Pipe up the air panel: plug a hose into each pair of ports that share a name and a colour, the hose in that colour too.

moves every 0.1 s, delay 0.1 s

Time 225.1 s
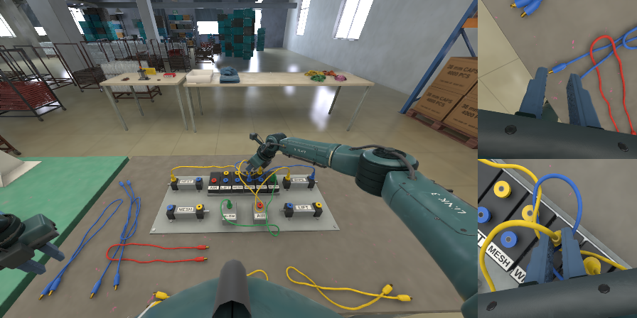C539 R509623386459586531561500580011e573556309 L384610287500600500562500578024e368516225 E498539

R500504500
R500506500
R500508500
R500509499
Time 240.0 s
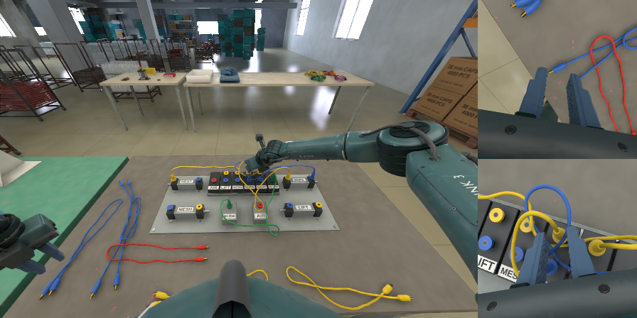C539 R511617383470579553587500549021e578539310 L384610287500600500562500578024e367516225 E498539

R494490491499516499500
R492490488499518499500
R490489485499519500500
R489490482498518500500
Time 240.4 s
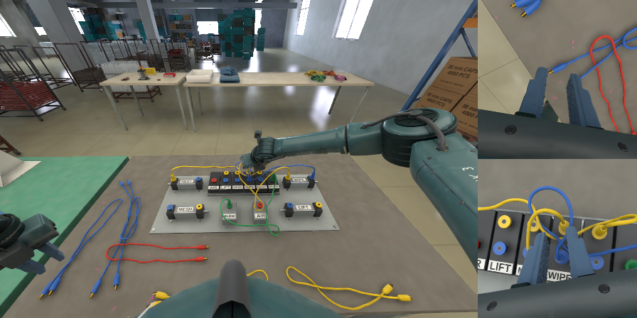C539 R508612379484580558596500527021e574535311 L384609287500600500562500578024e368516225 E498539

R488491478497518500500
R485492475497518500500
R483493472497518499500
R481494470497518500500
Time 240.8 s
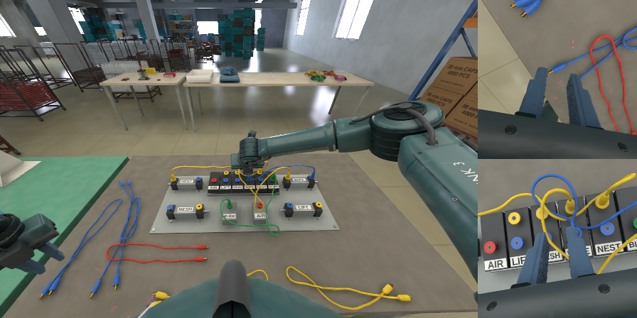C539 R502608369500582557600500500021e566533312 L384609287500600500562500578024e368516225 E498539

R479495466496518500500e471496502
R478496463495518501500e470497501
R476497459495518501500e469500500
R475499457495517501500e470504499
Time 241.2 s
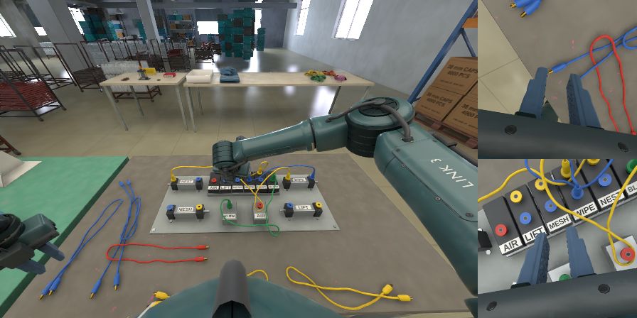C539 R493606353514585550596500472021e553532313 L385610287500600500562500578024e368516225 E498539

R473500455494516502500e469505498
R472500456494516503500e471504496
R472500455494515504500
R472500454493514504500
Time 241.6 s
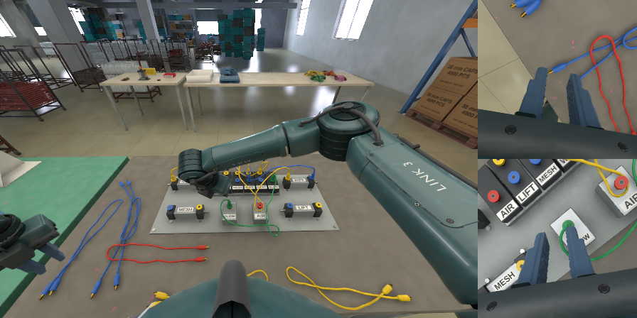C539 R481605334522590538586500450021e540533311 L384609287500600500562500578024e368516225 E498539

R473500455493513505500
R472501454493513505500
R472502454493512506500
R472503454493511507500
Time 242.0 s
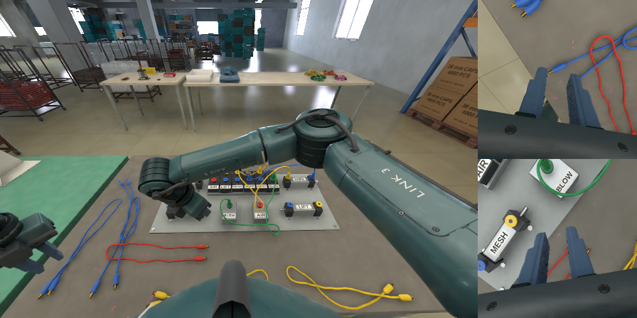C539 R469605313521595524575500434021e530537309 L384609287500600500562500578024e368515225 E498539

R472505454492511508500
R471509453491511509500
R472514455491510511500
R474519457491509512500
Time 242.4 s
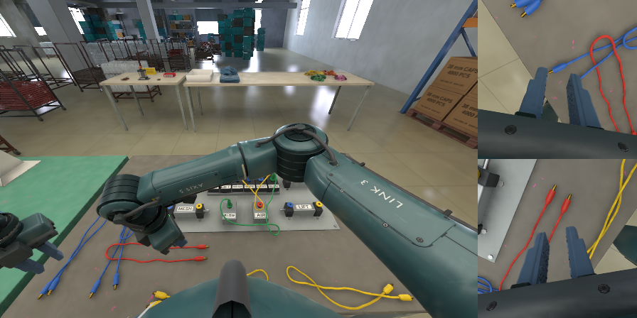C539 R457607293512599509563500422021e522544306 L384609287500600500562500578024e368515225 E498539

R477524463491508513500
R481528468490507514500
R486532477491505514500
R491533484492504513500
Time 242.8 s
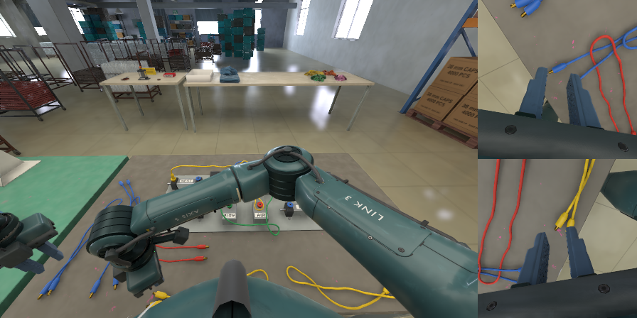C539 R447618278492600495553500415021e523556304 L385609287500600500562500578024e368515225 E498539

R495530490493502511500e519534497
R498525495495501509500e520535494
R499514499497501505500e513523495
R500505500499500502500e505508499
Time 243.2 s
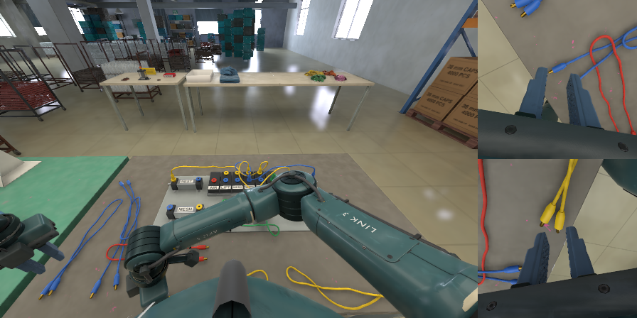C539 R445631274477596486550500414021e530570302 L384610287500600500562500578024e367516225 E498539

hold
hold
R493504497499502503494e500512494
R485510493497503506500e501525487
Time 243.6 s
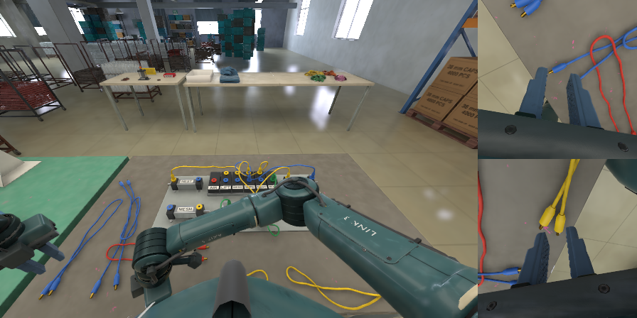C539 R445631274476596486550500414020e530572302 L385610287500600500562500578024e368516225 E498539

R480515490495505509500e503536481
R479516489494506511500e506540476
R482515490495506511500e508537476
R486513493496505510500e508530478
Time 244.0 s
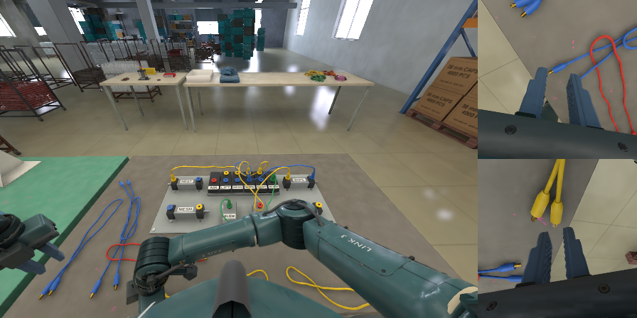C539 R436638270461590481543500410015e532587292 L385610287500600500562500578024e368516225 E498539

R491513496497503506500e505521483
R496512497e501513487
R500507499
R503503500
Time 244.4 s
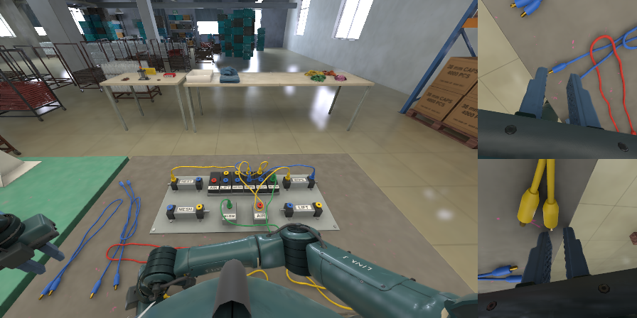C539 R433643268454587480540500408015e533594287 L384610287500600500562500578024e368516225 E498539

R505502501
R506502501
hold
R503502501
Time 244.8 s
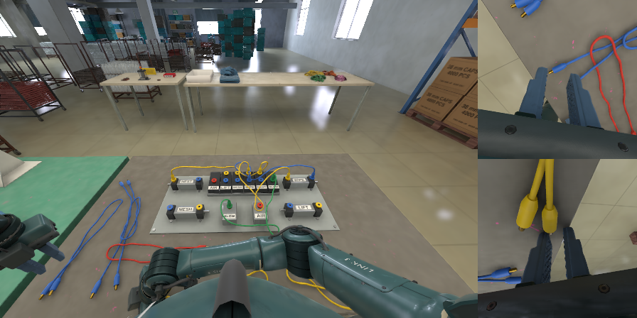C539 R434643268454586480540500408015e535594287 L384610287500600500562500578024e368516225 E498539

hold
R502502501500500499485
hold
hold
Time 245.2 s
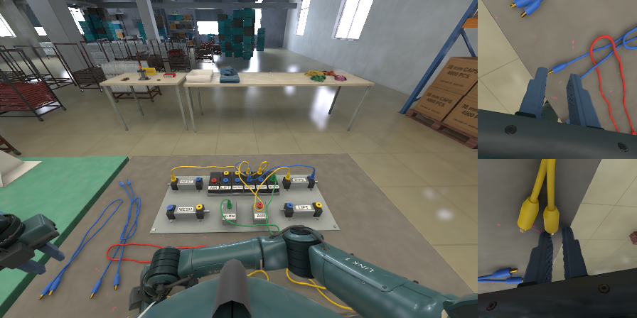C539 R434643269454586480540500408005e535594287 L384610287500600500562500578024e367516225 E498539

hold
hold
hold
R501501498
R502501495
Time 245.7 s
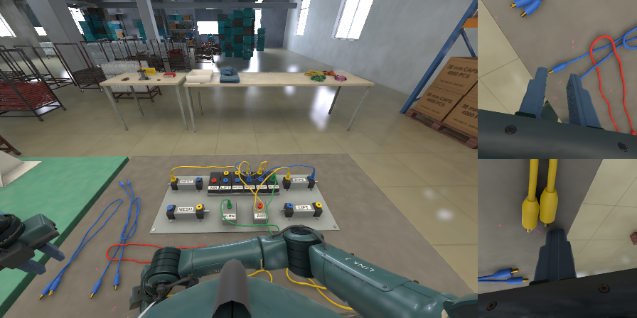C539 R434643269454586480540500408000e535594287 L385610287500600500562500578024e367516225 E498539

R502500492
R502500491e501506494
R501501491e501508491
R501501492e501508491
